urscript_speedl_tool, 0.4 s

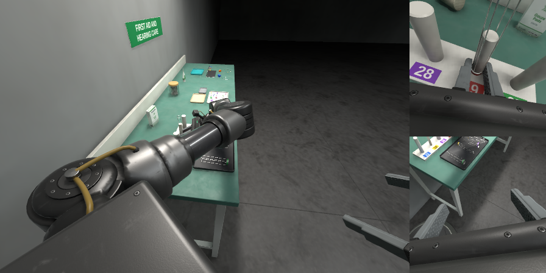R 292 257 136, -25 61 75, 82 -28 49, 110. L -117 517 640, -87 49 -3, -4 0 100, 21. Camera 544, 0 64 77, 100 0 0

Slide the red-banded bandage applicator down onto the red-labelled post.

speedl(in_tool([0.000, 0.000, 0.000, 0.00, 0.00, 0.00]), a=5) # right
rq_move(0) # right
speedl(in_tool([-0.001, 0.000, 0.000, 0.00, 0.00, 0.00]), a=5) # left
rq_move(111) # left
